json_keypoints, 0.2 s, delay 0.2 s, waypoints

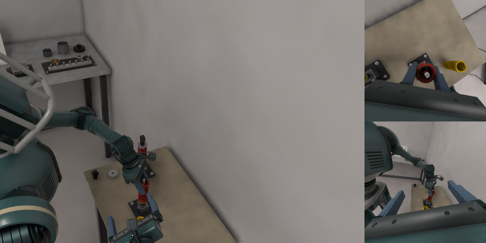R 325 -226 396, 9 98 -19, 90 0 43, 110. L 453 34 143, 33 -26 -91, -60 -80 1, 39. Base. Camera 177 -742 1143, 36 69 -63, 92 -39 10
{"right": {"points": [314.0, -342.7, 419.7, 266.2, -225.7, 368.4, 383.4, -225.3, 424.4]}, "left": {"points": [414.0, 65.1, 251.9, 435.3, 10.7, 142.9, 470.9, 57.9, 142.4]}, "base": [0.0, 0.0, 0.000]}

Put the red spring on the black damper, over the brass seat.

{"right": {"points": [313.9, -342.7, 419.8, 266.0, -225.7, 368.4, 383.3, -225.3, 424.5]}, "left": {"points": [413.6, 65.2, 252.2, 431.0, 5.6, 143.3, 474.4, 63.2, 142.7]}, "base": [-0.5, 0.4, 0.000]}
